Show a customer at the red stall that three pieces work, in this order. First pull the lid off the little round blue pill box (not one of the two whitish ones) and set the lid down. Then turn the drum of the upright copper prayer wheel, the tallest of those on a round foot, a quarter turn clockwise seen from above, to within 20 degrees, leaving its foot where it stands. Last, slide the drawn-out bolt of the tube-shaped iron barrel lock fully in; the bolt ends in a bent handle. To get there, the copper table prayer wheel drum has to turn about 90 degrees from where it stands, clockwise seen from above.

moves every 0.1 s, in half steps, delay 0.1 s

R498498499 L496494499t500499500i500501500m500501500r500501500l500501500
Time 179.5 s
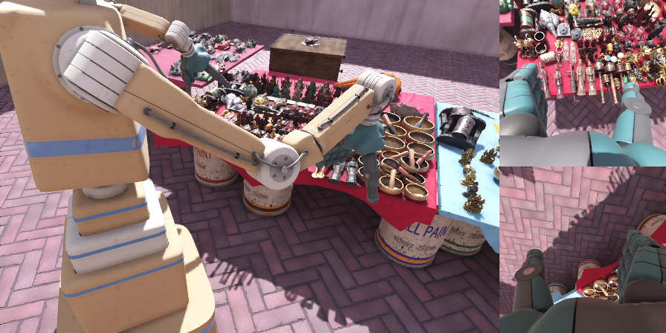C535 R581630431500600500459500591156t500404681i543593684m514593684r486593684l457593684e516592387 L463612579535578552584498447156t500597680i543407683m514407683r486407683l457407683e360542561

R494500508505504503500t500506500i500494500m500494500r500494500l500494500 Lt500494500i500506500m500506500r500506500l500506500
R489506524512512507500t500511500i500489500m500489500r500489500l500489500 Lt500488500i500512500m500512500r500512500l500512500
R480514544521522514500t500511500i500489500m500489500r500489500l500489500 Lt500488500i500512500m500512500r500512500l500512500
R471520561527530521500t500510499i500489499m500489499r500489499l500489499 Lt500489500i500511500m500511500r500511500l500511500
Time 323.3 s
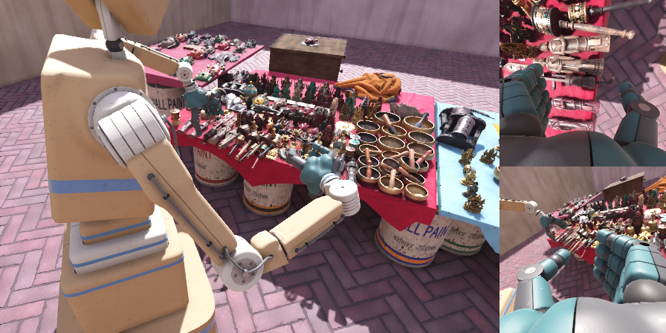C535 R552636465475514596592534520049t500461680i543536683m514536683r486536683l457536683e499642360 L458670590534593510465522409145t500587681i543416683m514416683r486416683l457416683e362574562

hold
hold
hold
hold
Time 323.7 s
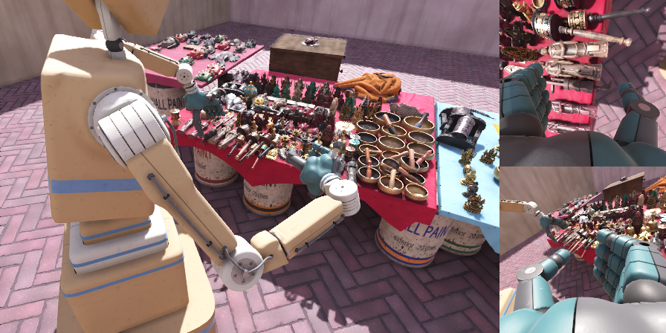C535 R552636465475514596592534520049t500461680i543536683m514536683r486536683l457536683e499642360 L459670589535593510466523409145t500587681i543416683m514416683r486416683l457416683e362574562

hold
hold
L496496499
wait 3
L497510497500498500500t500503500i500498500m500498500r500498500l500498500
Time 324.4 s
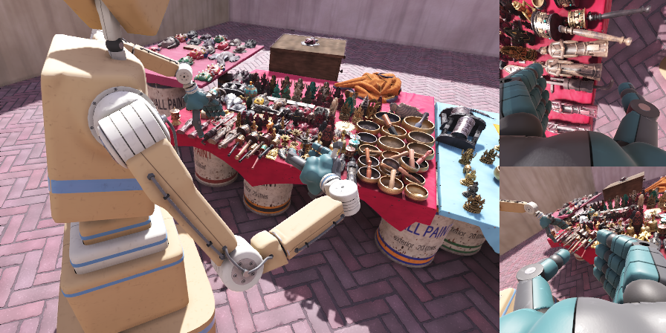C535 R552636465475514596592534520049t500461680i543536683m514536683r486536683l457536683e499642360 L458670590535593510466523409145t500587681i543416683m514416683r486416683l457416683e362574561

L496526495500496500500
L496540495500494500500
L496542495
L496538495500496500500
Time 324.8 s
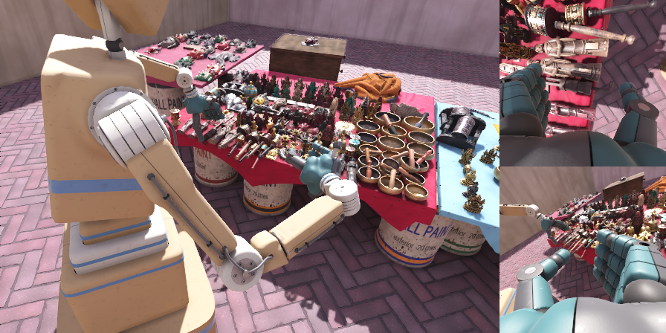C535 R552636465475514596592534520049t500461680i543536683m514536683r486536683l457536683e499642360 L458677589534593511469522408149t500589680i543414683m514414683r486414683l457414683e360589558

L496528495
L497522497
L498518499
L499516498
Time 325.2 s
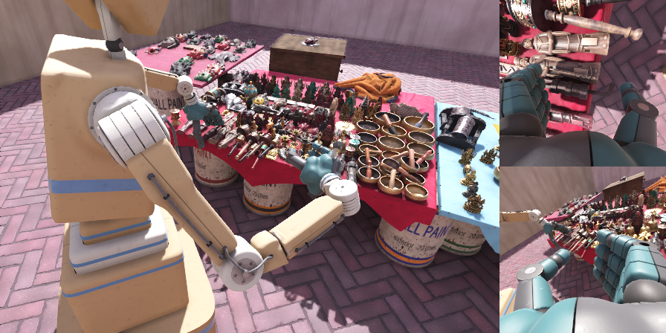C535 R552636465475514596592534520049t500461680i543536683m514536683r486536683l457536683e499642360 L458684589534593511470522407150t500590680i543414683m514414683r486414683l457414683e360598555

L499514498
L498506499
hold
hold
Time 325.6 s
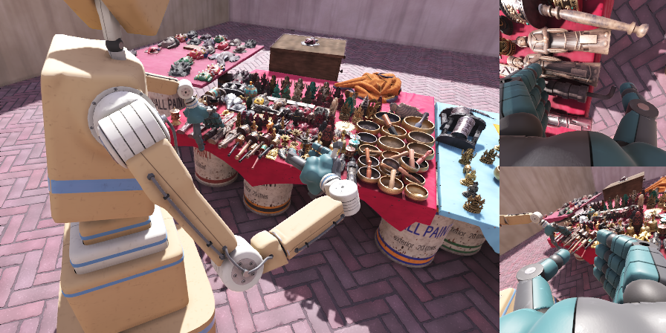C535 R552636465475514596592534520049t500461680i543536683m514536683r486536683l457536683e499642360 L458687589534593511470522407150t500590680i543414683m514414683r486414683l457414683e360601554

hold
hold
L499496498
L500496500
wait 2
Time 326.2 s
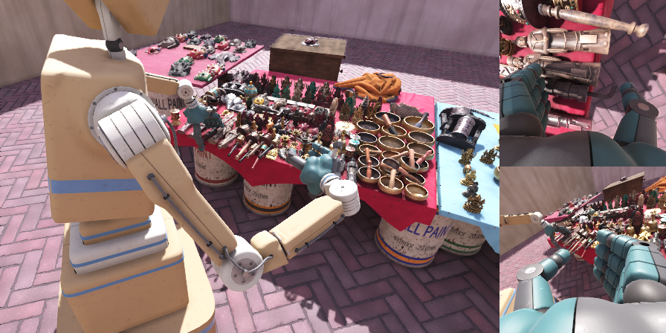C535 R552636465475514596592534520049t500461680i543536683m514536683r486536683l457536683e499642360 L458687589534593511470522407150t500590680i543414683m514414683r486414683l457414683e360601554

hold
L500496500t500495500i500506500m500506500r500506500l500506500
L501496502t500489500i500512500m500512500r500512500l500512500
L501496502t500488500i500512500m500512500r500512500l500512500
L500496500t500489500i500512500m500512500r500497500l500512500
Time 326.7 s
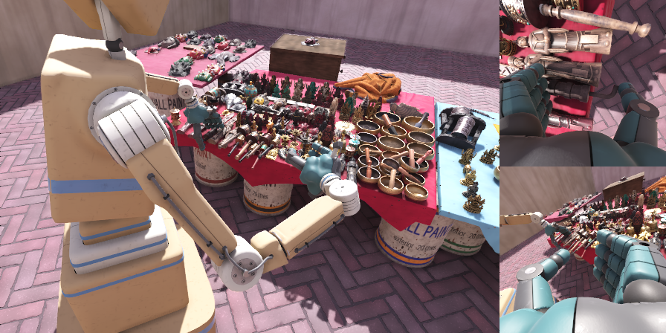C535 R552636465475514596592534520049t500461680i543536683m514536683r486536683l457536683e499642360 L458687589534593511470522407136t500584680i543421683m514421683r486421683l457421683e360602554

L500496500t500502500i500513500m500513500l500513500
L501496502i500513500m500513500l500513500
Li500513501m500513501l500513501
L500496500i500513500m500513500l500513500
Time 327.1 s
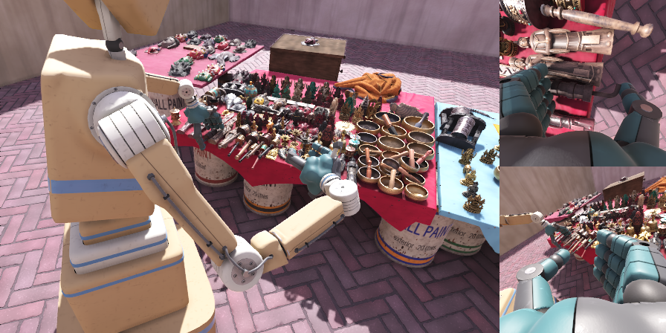C535 R552636465475514596592534520049t500461680i543536683m514536683r486536683l457536683e499642360 L458687590535593511470523407135t500587679i543426683m514426683r486426683l457426683e361602554

L500498500i500512500m500512500l500512500
L501498502
Li500512500m500512500l500512500
L499498502
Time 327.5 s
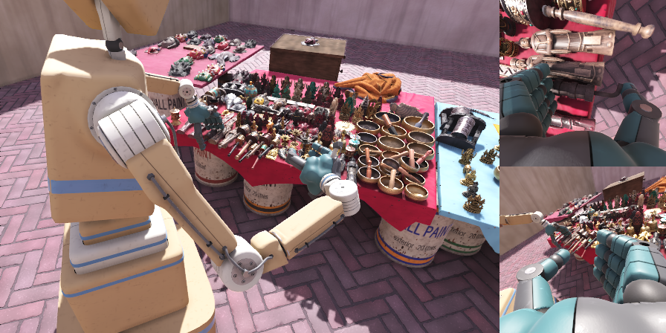C535 R552636465475514596592534520049t500461680i543536683m514536683r486536683l457536683e499642360 L459687590535593511470523407134t500589679i543429684m514429684r486429684l457429684e361602554

L499498502
L499500502
hold
hold
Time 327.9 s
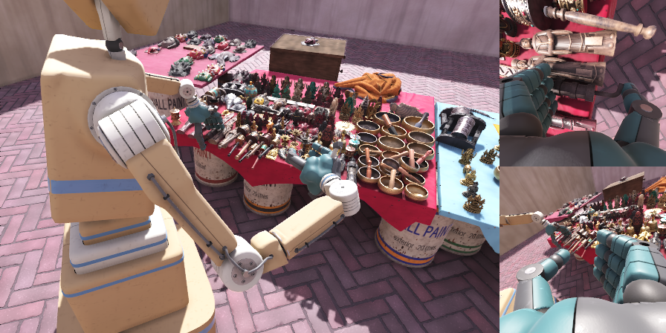C535 R552636465475514596592534520049t500461680i543536683m514536683r486536683l457536683e499642360 L459687591535593512470523407134t500590679i543430684m514430684r486430684l457430684e361603554

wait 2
Li500511500m500511500
L496498499m500499500l500499500
Lt500488504i500502500m500502500r500502500l500502500
Lt500479505i500506500m500506500r500506500l500506500
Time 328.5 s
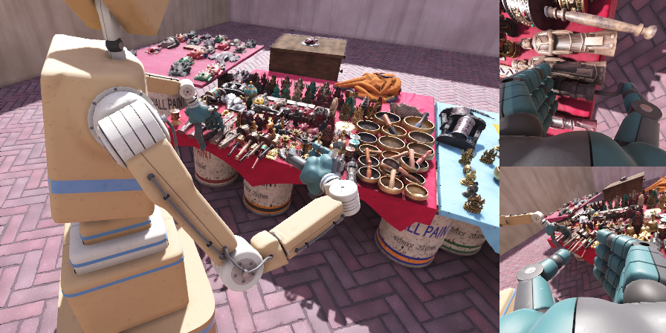C535 R552636465475514596592534520049t500461680i543536683m514536683r486536683l457536683e499642360 L459687591535593512470523407134t500590679i543430684m514430684r486430684l457430684e361603554

Lt500472506i500510501m500510501r500510501l500510501
Lt500475505m500511501r500511501
Lt500480503i500510501m500512501r500512501l500510501
Lt500485501m500512500r500512500
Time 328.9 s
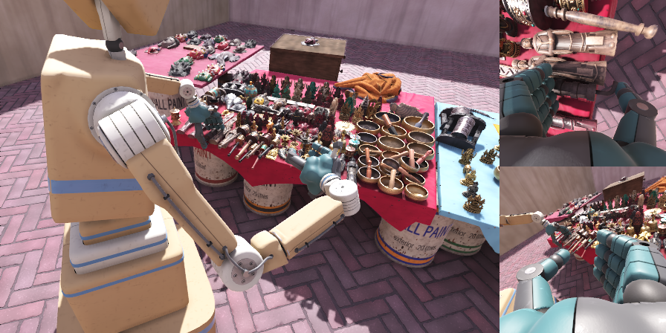C535 R552636465475513596592534520049t500461680i543536683m514536683r486536683l457536683e499642360 L459687591535593512470523408113t500573683i543435684m514435684r486435684l457435684e361603554

Lt500487501i500508500m500511500r500511500l500508500
L498498499498498501500t500487499i500507499m500511499r500511499l500507499
Li500508499m500511499r500511499l500508499
Lt500486500m500511500r500511500
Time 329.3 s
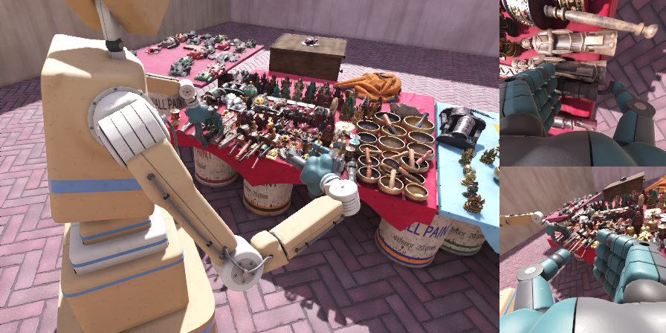C535 R552636465475514596592534520049t500461680i543536683m514536683r486536683l457536683e499642360 L459687591535593512470524407106t500571683i543439684m514439684r486439684l457439684e361603554

Lt500488500i500506500m500509500r500508500l500506500
L497494497t500495501i500501500m500502500r500502500l500501500
L498492499t500499501i500498500m500498500r500499500l500498500
L498490499t500500501i500497500m500497500r500497500l500497500
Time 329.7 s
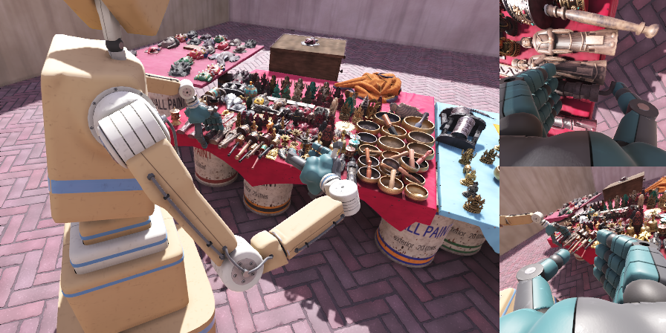C535 R552636465475514596592534520049t500461680i543536683m514536683r486536683l457536683e499642360 L459688591535593513470524407107t500573682i543440684m514440684r486440684l457440684e361602554

L500488500t500501501i500497500m500497500r500497500l500497500
L500486500t500501501i500497500m500497500r500497500l500497500
L500484500t500506500i500492500m500491500r500491500l500492500
L499482498t500514499i500486500m500485500r500485500l500486500
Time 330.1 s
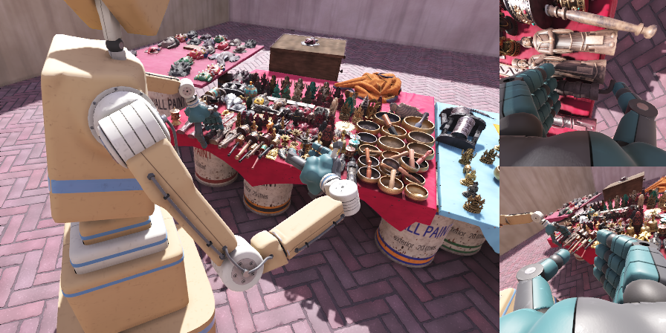C535 R552636465475513596592534520049t500461680i543536683m514536683r486536683l457536683e499642360 L459686591534593512471522407112t500575683i543437684m514437684r486437684l457437684e361601555

L499476498t500516498i500486500m500485500r500483499l500486500
L497464497t500510498i500489499m500488499l500489499
L497452497t500503499m500494500r500494500
L496442493t500498499i500497500r500497500l500497500
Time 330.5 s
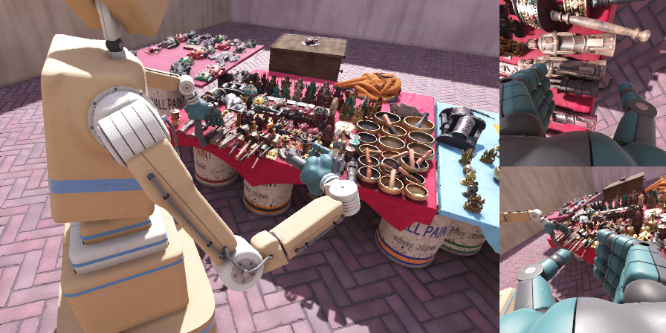C535 R552636465475513596592534520049t500461680i543536683m514536683r486536683l457536683e499642360 L459681591535593512471523407141t500588681i543421684m514421684r486421684l457421684e361592558

L493434490t500497499i500499500m500499500r500499500l500499500
L493440490t500496499
L493454492
L494474495
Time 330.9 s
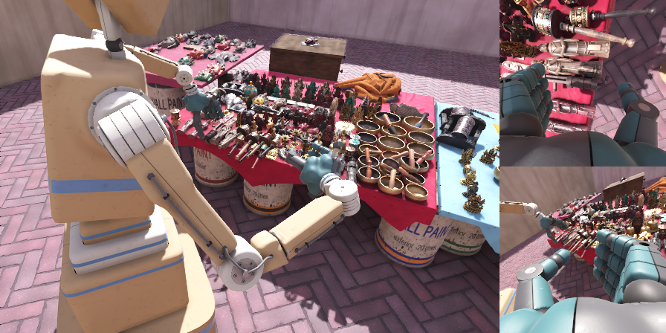C535 R552636465475513596592534520049t500461680i543536683m514536683r486536683l457536683e499642360 L458669589534593512471523407139t500585681i543420684m514420684r486420684l457420684e363570562

hold
L498494499
hold
hold
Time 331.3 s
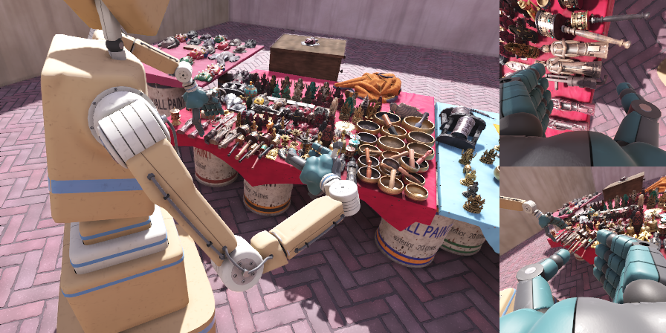C535 R552636465475514596592534520049t500461680i543536683m514536683r486536683l457536683e499642360 L458668589534593511470522407137t500583680i543420684m514420684r486420684l457420684e363567562

hold
hold
L495492497
hold
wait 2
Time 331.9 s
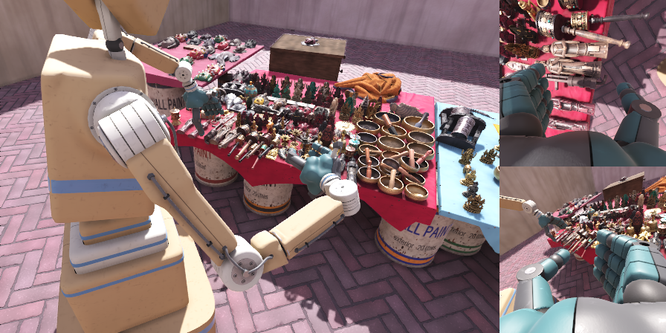C535 R552636465475514596592534520049t500461680i543536683m514536683r486536683l457536683e499642360 L458667589534593511470522407137t500583680i543420684m514420684r486420684l457420684e364566562

hold
hold
hold
hold
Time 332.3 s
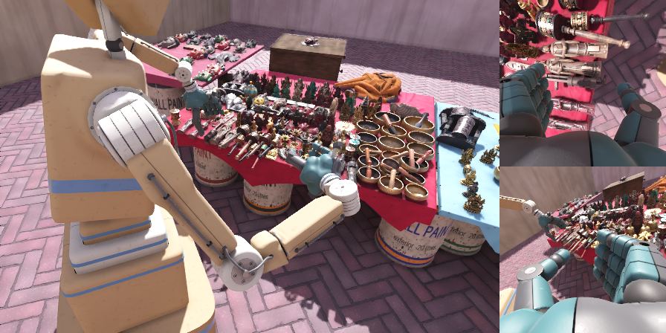C535 R552636465475514596592534520049t500461680i543536683m514536683r486536683l457536683e499642360 L458667589534593511470522407137t500583680i543420684m514420684r486420684l457420684e364566562

hold
hold
hold
hold
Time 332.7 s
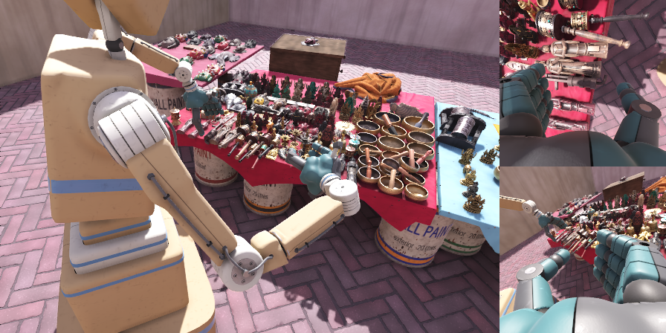C535 R552636465475514596592534520049t500461680i543536683m514536683r486536683l457536683e499642360 L458667589534593511470522407137t500583680i543420684m514420684r486420684l457420684e364566562

done
